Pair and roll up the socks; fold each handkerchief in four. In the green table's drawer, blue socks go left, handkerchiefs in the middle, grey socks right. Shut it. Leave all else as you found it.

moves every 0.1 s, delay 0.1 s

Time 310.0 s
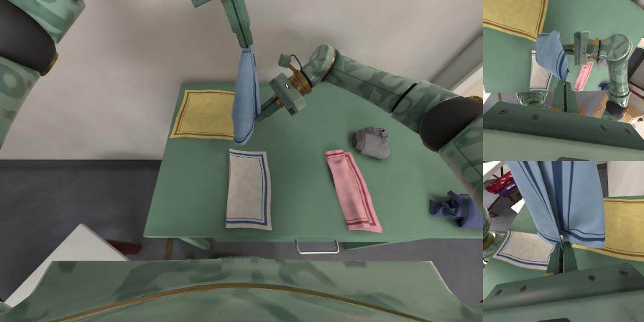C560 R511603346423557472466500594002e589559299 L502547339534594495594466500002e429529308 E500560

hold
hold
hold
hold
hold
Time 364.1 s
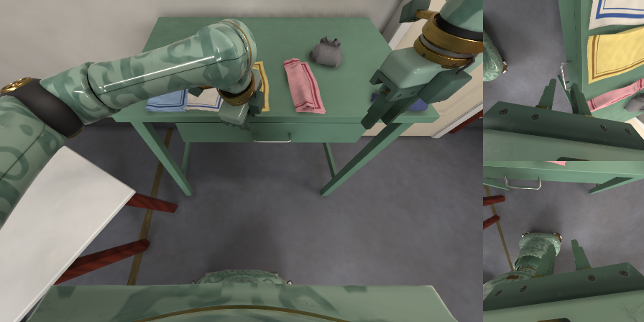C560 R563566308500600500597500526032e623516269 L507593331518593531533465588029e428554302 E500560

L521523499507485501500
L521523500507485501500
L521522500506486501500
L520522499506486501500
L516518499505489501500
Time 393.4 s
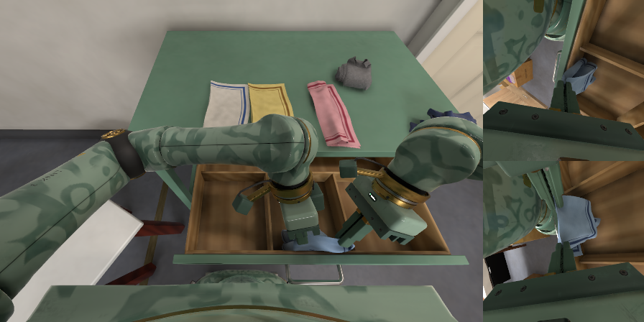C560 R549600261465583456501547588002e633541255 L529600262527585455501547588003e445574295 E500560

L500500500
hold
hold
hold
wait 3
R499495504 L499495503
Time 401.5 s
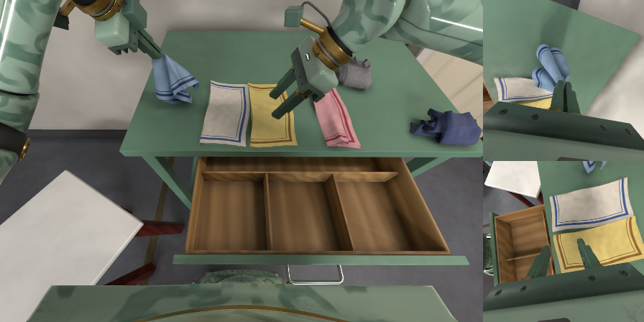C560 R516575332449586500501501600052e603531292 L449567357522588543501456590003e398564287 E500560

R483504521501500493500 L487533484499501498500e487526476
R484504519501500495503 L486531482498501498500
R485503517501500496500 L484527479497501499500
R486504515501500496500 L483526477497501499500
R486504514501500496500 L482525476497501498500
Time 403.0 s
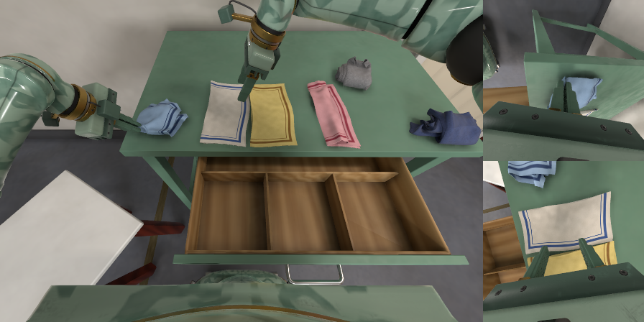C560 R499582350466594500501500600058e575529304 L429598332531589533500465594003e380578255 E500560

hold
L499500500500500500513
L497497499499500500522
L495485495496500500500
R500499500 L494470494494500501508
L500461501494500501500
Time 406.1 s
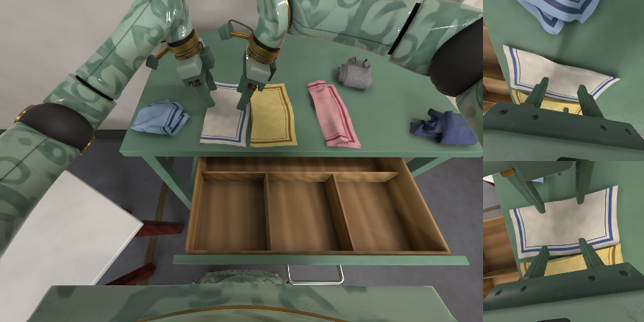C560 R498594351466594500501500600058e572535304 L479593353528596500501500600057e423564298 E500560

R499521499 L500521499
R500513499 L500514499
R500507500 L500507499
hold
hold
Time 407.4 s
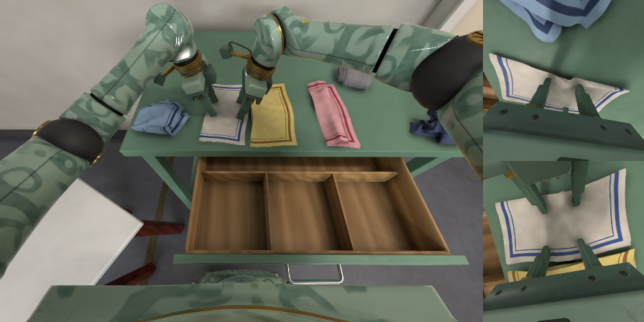C560 R498600352466594500501500600049e572539304 L479600353528596500501500600047e424568297 E500560

L500502499500500500504
R500502499500500500493 L500502499500500500495
L500502500500499500490
hold
L500502500500500501503
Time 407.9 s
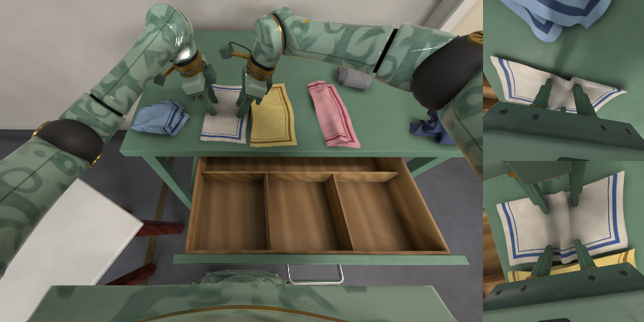C560 R498600351465594500501500600042e572539304 L480600353528596500500500600041e423568296 E500560

R500503500500500500492 L500502499500500501493
L500502499499500500490
R500502500500500499503
hold
L499502500500500500503
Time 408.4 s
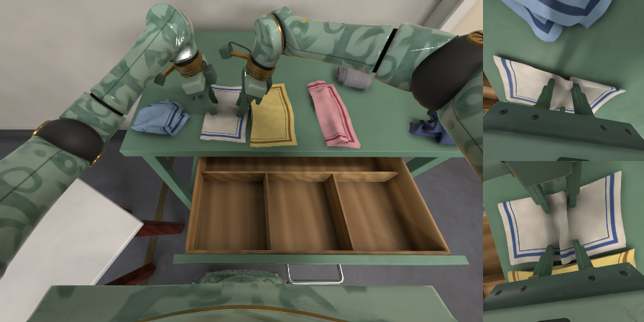C560 R498600352466594500501500600037e571539304 L480600353528596500501500600034e424568297 E500560

R500502499500500500490 L499502500500500500493
R500502500500500500490 L500502500500500500490
hold
hold
R500502500500500500493 L500502500500500500493
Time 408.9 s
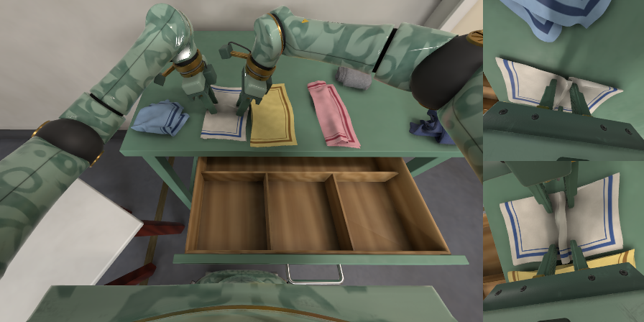C560 R498600352466594500501500600027e571539304 L480600353528596500501500600027e424568296 E500560

hold
hold
R501502500500500500492 L500502499499500500492
hold
hold
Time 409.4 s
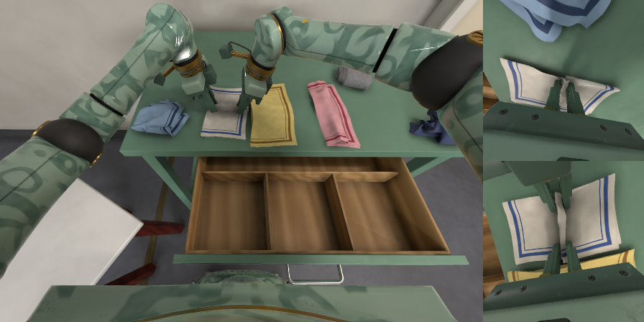C560 R498600352466594500500500600013e572539304 L480600353528596500501500600013e424568296 E500560

R500503499500500500494 L499503500500500501493
R500503499499500500494 L499503500500500501493
hold
hold
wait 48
R501498500 L499498500
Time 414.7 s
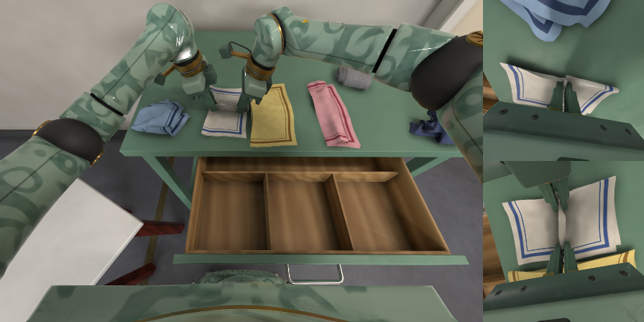C560 R498600352465594500500500600005e571539304 L480600353527596500501500600005e424568297 E500560

R501493500 L499493499
R500485501 L499485499
R500478500 L500478499
R501475499 L501474498
R502475497 L502474496499500500500
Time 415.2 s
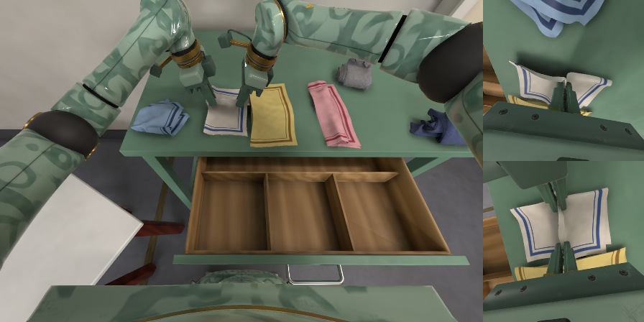C560 R498592351465594500500500600005e572534304 L480592353527596500501500600004e423563298 E500560

R505474495499500499500 L505474493
R507472492 L507472490498500500500
R510470488498500500500 L510470487
R512471486 L512470485498500500500
R511475487 L512475486
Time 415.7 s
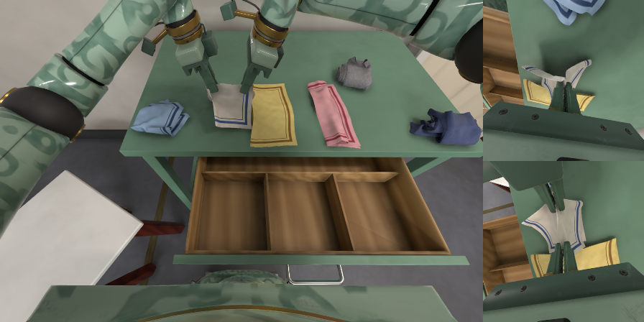C560 R501578347466594498501502600005e576528303 L483578348527596498501502600004e422555301 E500560

R508482490499500500500 L509482489
R504490494 L504490493
L501496497
L500499499499500499500
L500500500
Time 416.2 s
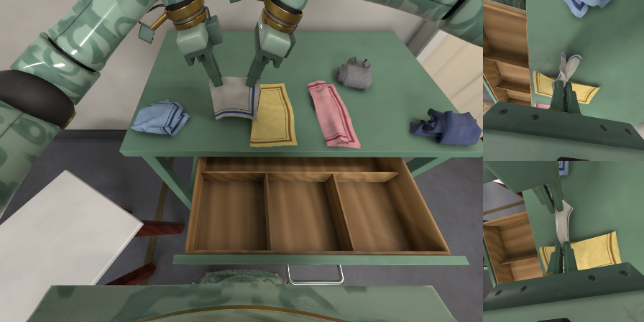C560 R504572344465594497501503600005e581523301 L486572344527596497500503600004e422549302 E500560

hold
hold
hold
hold
hold
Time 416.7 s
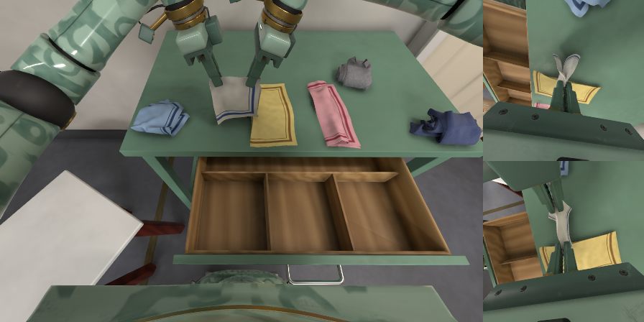C560 R504572344465594497501503600005e581523301 L486572344528596496500504600004e422550302 E500560

hold
R507499493499500500500 L507498493499500500500
R515498486498500500500 L514498486498500500500e507501501
R523497479497500500500 L523497478497500500500
R528497473496500500500 L528497472496501500500
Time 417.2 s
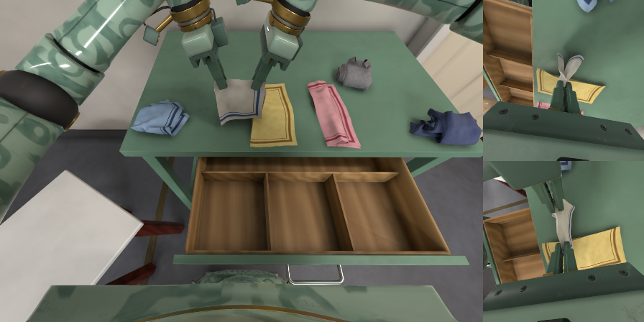C560 R510572339465594495501506600005e588523299 L492572339528596494500506600004e424550302 E500560

R529498470495500500500 L529497470496501500500
R530498469495500500500 L529497470495500500500
R529498469495500499500 L529498470495500500500
R528499469494500499500 L528499470495500500500
R527500469494499500500 L527499470495500500500e517501502
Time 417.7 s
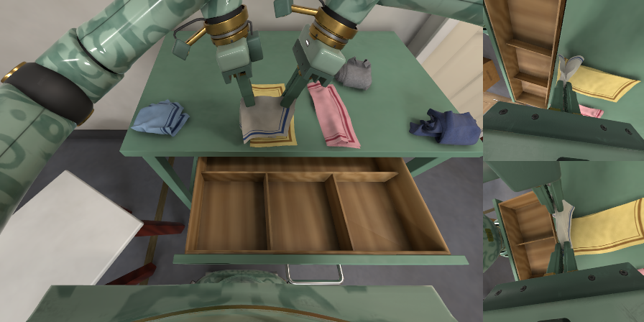C560 R524571325466593488501513599004e602523292 L506571325527595487501513599004e430548304 E500560

R527500470494499500500 L527499470494500500500e519503501
R529503468493500500500 L529503469493500500500
R529508468492500500500 L529507469492500499500
R528513468491500500500 L528512468492500499500
R525516468490500499500 L525516468492500500500
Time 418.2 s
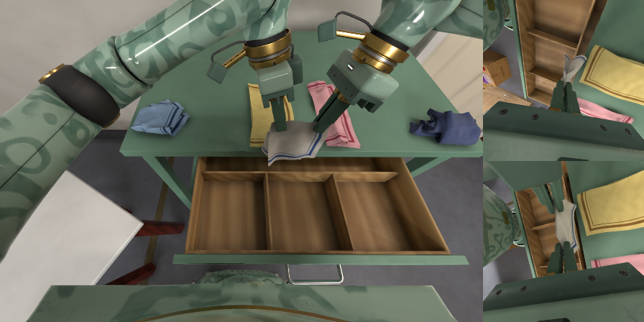C560 R540574307465590476501526597004e619527278 L523574307527593474500527596004e442550304 E500560

R520517468491499499500 L519517469492501500500
R514519468492499500500e515507482 L513518469492500499500
R509522468493500500500 L508521468493500499500
R505524468494500500500 L506524468494500500500e503527491
R504525466494500500500 L504526467495500500500
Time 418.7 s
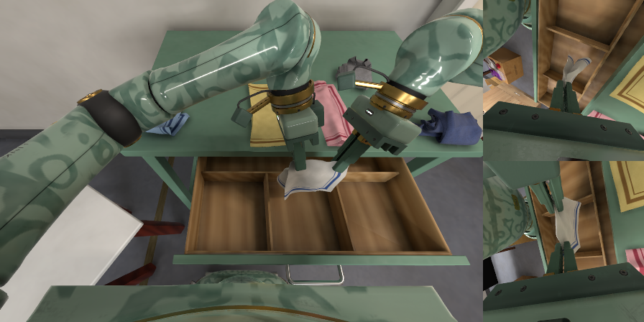C560 R547585290465586464500539592004e626532268 L530585290527589462500539592004e447561300 E500560

R503525466494500500500 L503525466495500500500
R502523466496500500500 L502523466496500500500
R501520465497500500500 L501521465497500500500
R500517463498500500500 L500518464497500500500e499523487
R499516463498500500500 L499516464
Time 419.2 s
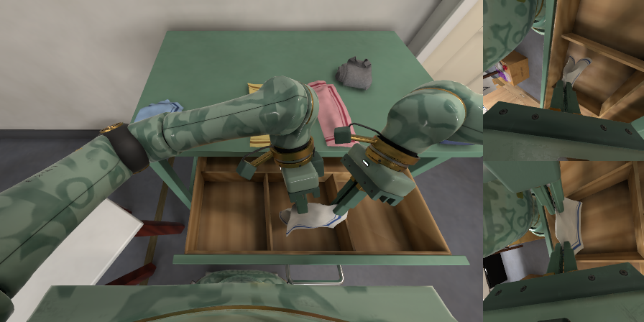C560 R548598272465584458501545589004e630538261 L531598272527586456500545589004e447574295 E500560

R499512470 L499512469498500500500
R499508478499500500500 L499508478
R499504489 L499504489
L500501496
hold
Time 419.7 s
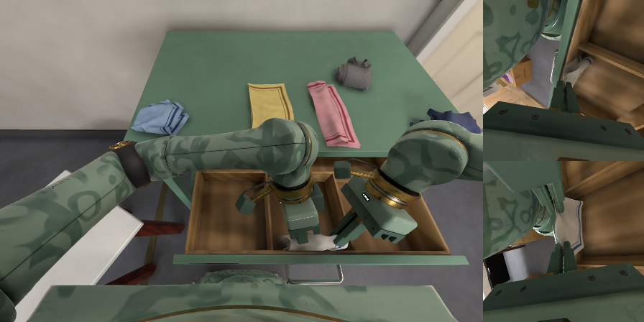C560 R548603262465583456501547588004e632540257 L530602262527585455500547588004e447579292 E500560

hold
R500499499
hold
hold
R500500500
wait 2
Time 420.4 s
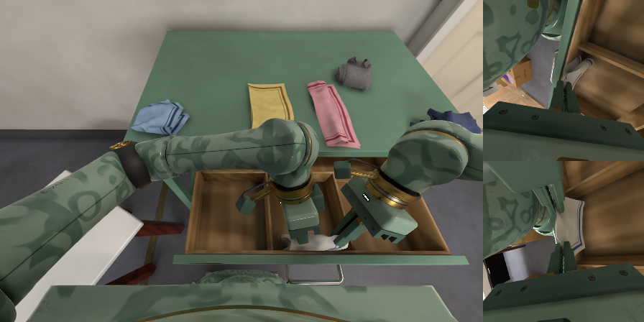C560 R548602262465583456501547588004e632540257 L530602262527585455500547588004e447579292 E500560

hold
R500504501 L499504501
R500509504501500500500 L499509504501500500500
R500513508502500500500 L500514508503500500500
R500516512504500500500 L500517511504500500500
R500517514505500500500 L500517514505500500500e498509493
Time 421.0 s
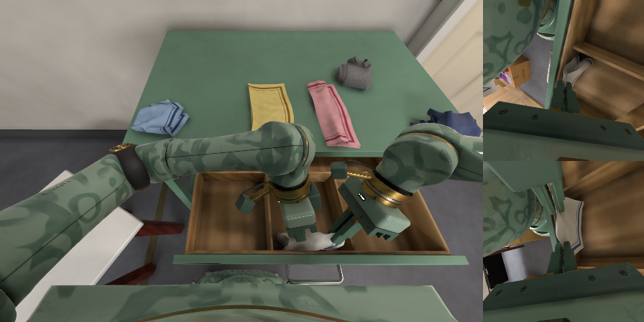C560 R548607265465584458501545589004e631542259 L530607265527586457500545590004e446581290 E500560

R500516516506500500500 L500516517506500500500
R500515517506500500500 L500516517506500500500
R500516517507500500500 L500517516507500500500
R500517517507500500500 L500517516507500500500
R500516515507500500500 L500516516507500500500
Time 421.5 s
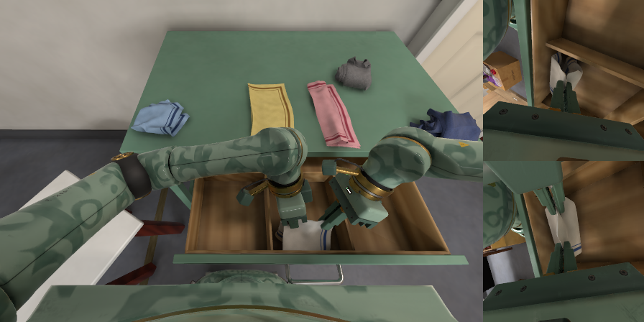C560 R548616274465588467500535594004e629545262 L530616274527590466501535594004e445584288 E500560

R500516516507500500500 L500516516507500500500
R500516516507500500500e497502506 L500516516507500500500
R500516516508500500500 L500517516508499499500
R500515516508501500500 L500516516508499499500
R499512513506501500500 L499512513506500500500
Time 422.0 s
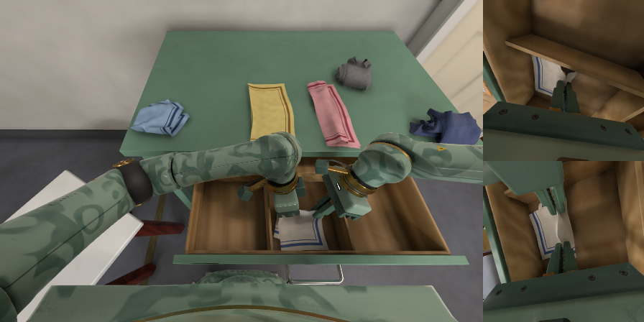C560 R548625282466592479500522597004e627547265 L531625283528594478501522597004e444587285 E500560

R500508510504500500500 L500508509504500500500
R500504505 L500504505
R500501501501500500500 L500501501501500500500
hold
hold
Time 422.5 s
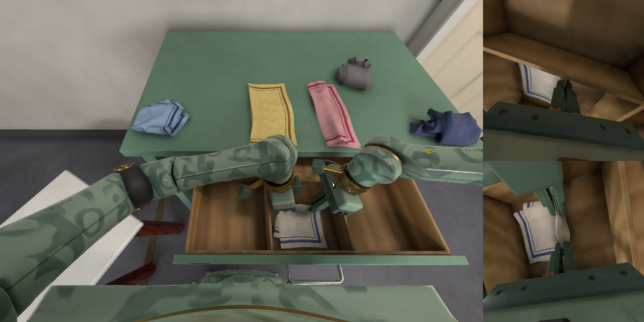C560 R548628286466592484501518598004e627548266 L530628286527595483501518598004e444588284 E500560

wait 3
R500499501501500500500 L500500502501500500500
R500500504502500500500 L500500504502500500500e502502498
R501500507503500500500 L501500506503500500500
R501500507503500500500 L501500507503500500500
R501500507503500500500 L501500507503500500500
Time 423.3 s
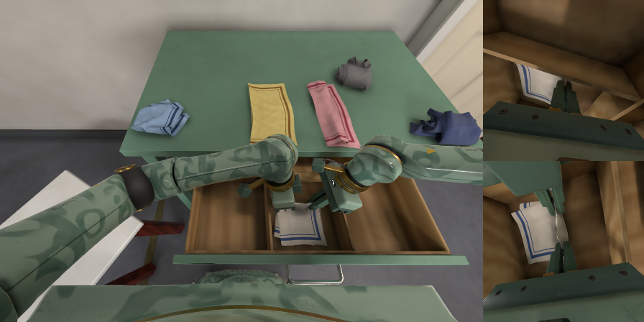C560 R549629288466593487500514599004e627548265 L531629289527595486501514599004e445588284 E500560

R500500505 L501500506
R500500502501500500500
hold
R500499500
hold
hold
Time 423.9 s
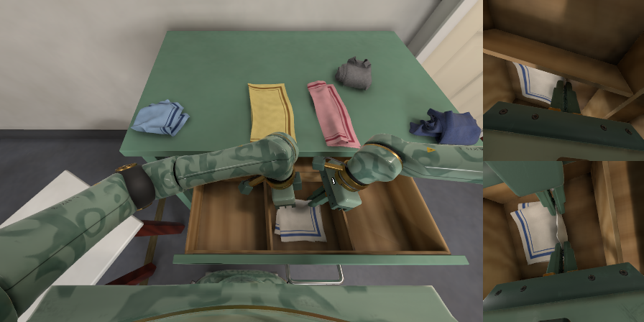C560 R549629290466593489501512599004e627548266 L531629290527595488501513599004e445588284 E500560

hold
R500499501502500500510 L500499501503500500510
R500498503505500500500 L500498503505500500500
R499498505508500500500 L500498506508499500500
R499499507510500500500 L499499508510499500500
R500498508511500500500 L500498508511500500500
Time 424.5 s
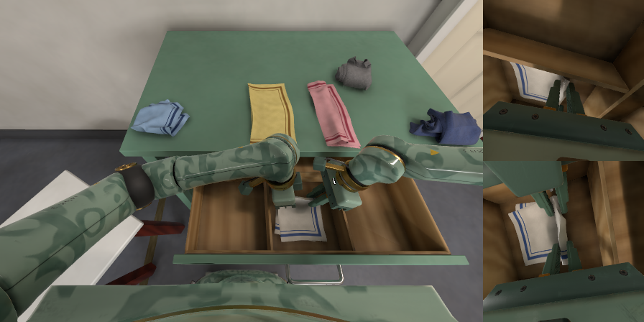C560 R549628292466594496500504600014e628548264 L531628292527596496500504600014e445588285 E500560

R500497509512500500500 L500497508511500500500
R500494509511500500500 L500495508511500500500
R500492507509500500500 L499492507510500500503
R499489502 L500488502
R499485496501501500504 L499485497500500500500
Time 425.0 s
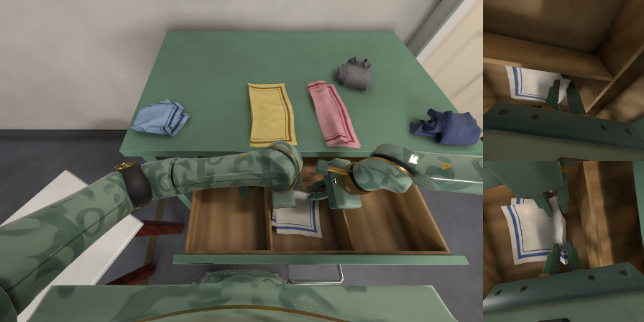C560 R549626296466593514500486599014e629547261 L531626296527595514500485599017e445587286 E500560

R499478494498500500500 L498478494498500500500
R498472494497500500504 L496472494497500500505
R496469496496500500500 L495469496496500500500
R495470498496500500505 L494469498496500500505
R492467501497500500500e498484508 L491466502497500500500
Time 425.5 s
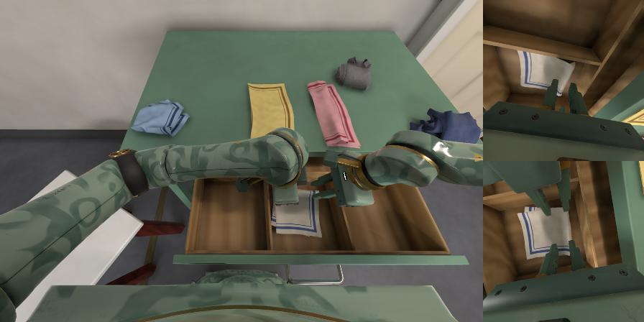C560 R548612294466593510501490599027e631542260 L529612294528596510500489599027e444579292 E500560

R489464505498500500504 L487463505498501500504
R483463511 L482462510e488474515
R477464516499499500505 L478463515499500501505e483474514
R475469519 L475468519e479476511
R474474520499500500504 L474474521499500500503
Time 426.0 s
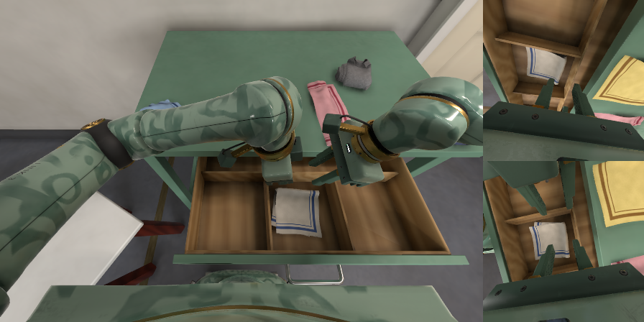C560 R539593299465594507500493600036e624533271 L520593299528596508501492600036e436566299 E500560

R474482521 L474482522498500500500
R476489522499500500503 L475488523498500501504
R477492525499500500500 L476492524
R476492526499500500503 L476493526499500500503
R475493529 L475493529499500500500e484499497
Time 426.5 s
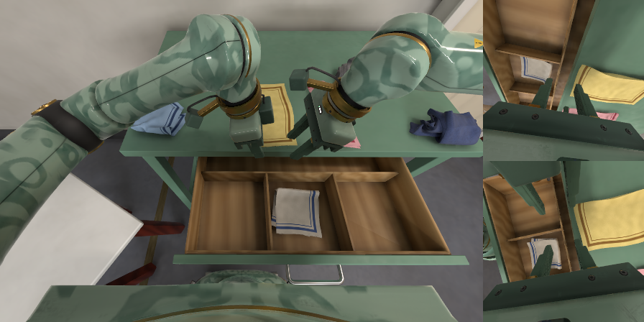C560 R525585312466594505500495600046e611530286 L507585312527596505501494600046e424561300 E500560

R475494531499500500504 L475494531499500500504e487499497
R476495534 L475496533499500500500e489498498
R475495536499500500503 L474496536499499501503e491496499
R474496539 L474496538499499501500
R474497541500501500504 L474496541499500500504
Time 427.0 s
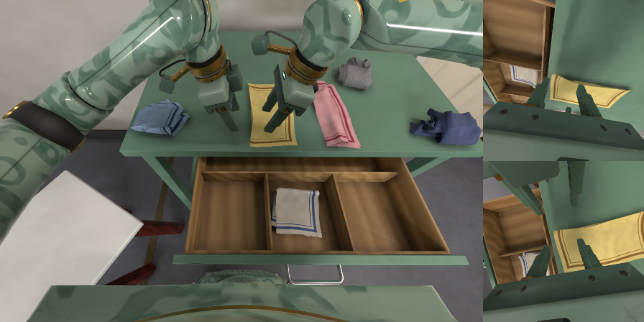C560 R512582329466594501500498600053e593529297 L493582330527596502501498600053e419559299 E500560

R474498543500501500500 L473498542499500500500
R474498544500500500500 L473499543
R478499537500500500500 L478499537500500500500
R485500527 L484499527
R493500514 L492499513
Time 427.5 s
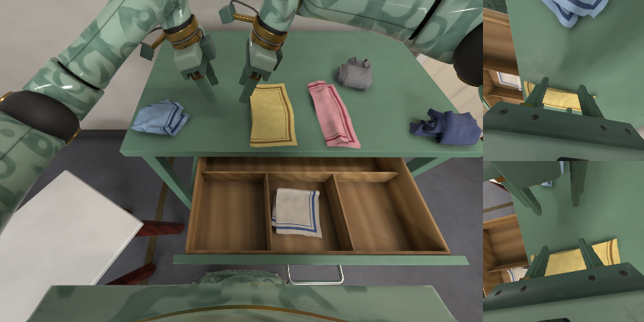C560 R498581350466594499500501600057e572529304 L480581351528596499501501600057e421555300 E500560

L498499504501499501500
L501499500e503503500
hold
R501500500500500500500
hold
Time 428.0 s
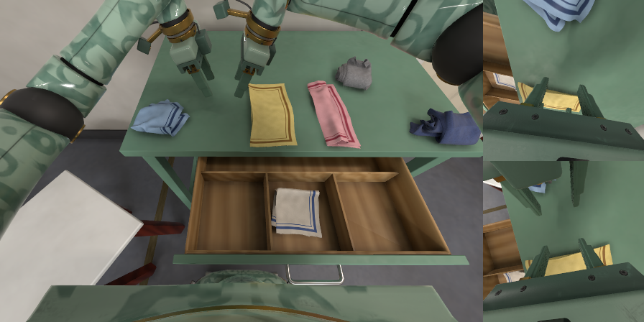C560 R497581353466594500500500600057e570529304 L479581353527596500501500600057e421556300 E500560

hold
hold
hold
B500496500
B499485500
B497470500
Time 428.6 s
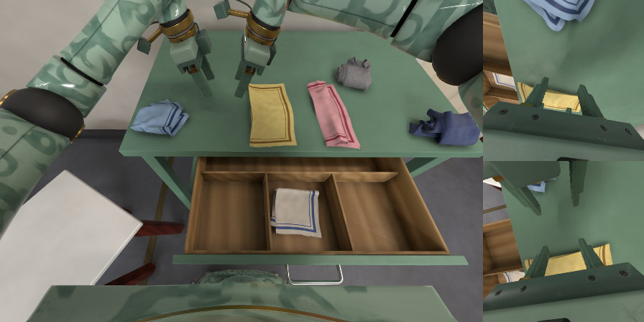C560 R498581353466594500500500600057e572529304 L479581353528596500501500600057e422556300 E500560

B496458500
B496451500
B496449500
B496454500
B496463500
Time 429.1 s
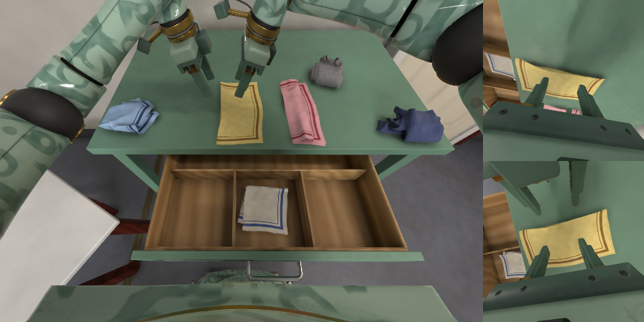C560 R497581353466594500500500600057e568529304 L479581353527596500501500600057e419556301 E500560

B498478500
R497499499500500500500
R497500500
hold
hold
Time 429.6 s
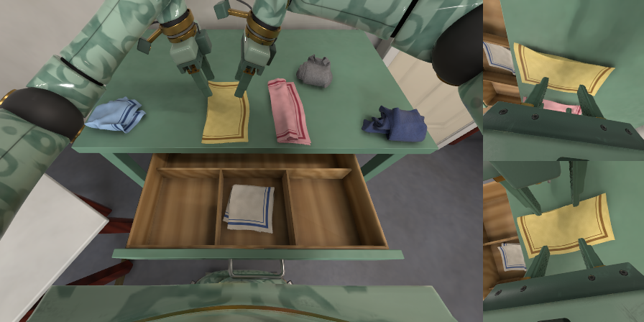C560 R497581353466594500500500600057e571529304 L479581353527596500500500600057e422556300 E500560

hold
hold
hold
hold
R500508499 L500508498
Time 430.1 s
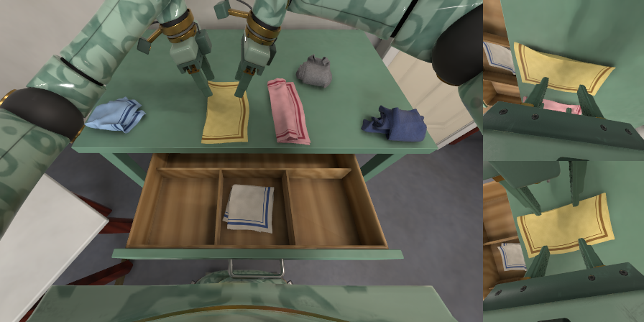C560 R497581353466594500501500600057e571529304 L479581353527596500501500600057e421556300 E500560

R501517499 L500517497
R501526499 L499526497
R501529500 L499529497
R501527499 L500527497
R500521499 L500521498
